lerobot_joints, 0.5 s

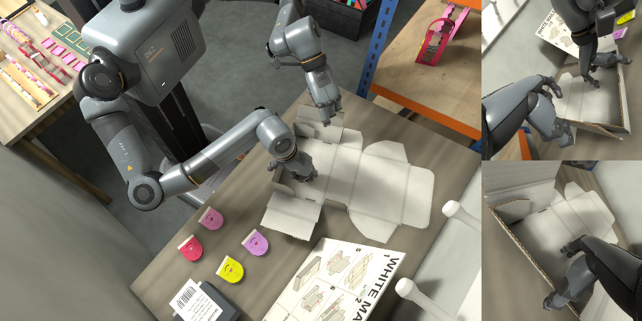R joints 44 36 -47 106 49 -91 33, 540 -64 39, -31 -17 -93, 83 44 -35, 96, tips 18 -10 122, 29 104 124, 6 105 125, -13 40 67. L joints 41 57 -42 127 45 -70 29, 559 94 149, 17 6 -98, -78 62 -10, 30, tips 17 -15 108, 27 -78 109, 6 -44 75, -13 -40 67. Torso joints 552. Base. Camera 741 -409 869, -37 32 -87, 82 55 -15
{"right_j1.pos": 43.8, "right_j2.pos": 36.0, "right_j3.pos": -46.8, "right_j4.pos": 106.2, "right_j5.pos": 48.9, "right_j6.pos": -90.5, "right_j7.pos": 33.3, "right_grip.pos": 100, "right_thumb_x.pos": 17.6, "right_thumb_y.pos": -10.0, "right_thumb_z.pos": 121.8, "right_index_x.pos": 28.9, "right_index_y.pos": 104.3, "right_index_z.pos": 124.1, "right_middle_x.pos": 5.6, "right_middle_y.pos": 105.5, "right_middle_z.pos": 124.9, "right_ring_x.pos": -13.1, "right_ring_y.pos": 40.4, "right_ring_z.pos": 66.6, "left_j1.pos": 41.1, "left_j2.pos": 56.8, "left_j3.pos": -41.7, "left_j4.pos": 126.8, "left_j5.pos": 45.3, "left_j6.pos": -69.5, "left_j7.pos": 28.6, "left_grip.pos": 31, "left_thumb_x.pos": 17.4, "left_thumb_y.pos": -14.6, "left_thumb_z.pos": 107.9, "left_index_x.pos": 26.8, "left_index_y.pos": -78.1, "left_index_z.pos": 108.9, "left_middle_x.pos": 5.6, "left_middle_y.pos": -43.8, "left_middle_z.pos": 75.0, "left_ring_x.pos": -13.1, "left_ring_y.pos": -40.4, "left_ring_z.pos": 66.8, "t1.pos": 551.9, "forward.pos": 0.0, "left.pos": 0.0, "turn_left.pos": 0.0}

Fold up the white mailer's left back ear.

{"right_j1.pos": 43.8, "right_j2.pos": 35.4, "right_j3.pos": -47.6, "right_j4.pos": 104.3, "right_j5.pos": 50.4, "right_j6.pos": -91.7, "right_j7.pos": 33.0, "right_grip.pos": 87, "right_thumb_x.pos": 18.0, "right_thumb_y.pos": -8.1, "right_thumb_z.pos": 122.0, "right_index_x.pos": 28.9, "right_index_y.pos": 105.9, "right_index_z.pos": 123.2, "right_middle_x.pos": 5.6, "right_middle_y.pos": 98.0, "right_middle_z.pos": 127.3, "right_ring_x.pos": -13.2, "right_ring_y.pos": 40.4, "right_ring_z.pos": 66.7, "left_j1.pos": 45.6, "left_j2.pos": 54.7, "left_j3.pos": -41.0, "left_j4.pos": 112.0, "left_j5.pos": 51.8, "left_j6.pos": -64.4, "left_j7.pos": 18.0, "left_grip.pos": 30, "left_thumb_x.pos": 18.0, "left_thumb_y.pos": -14.9, "left_thumb_z.pos": 107.9, "left_index_x.pos": 26.5, "left_index_y.pos": -78.1, "left_index_z.pos": 109.0, "left_middle_x.pos": 5.6, "left_middle_y.pos": -43.8, "left_middle_z.pos": 75.1, "left_ring_x.pos": -13.1, "left_ring_y.pos": -40.4, "left_ring_z.pos": 66.9, "t1.pos": 551.2, "forward.pos": 0.0, "left.pos": 0.0, "turn_left.pos": 0.0}
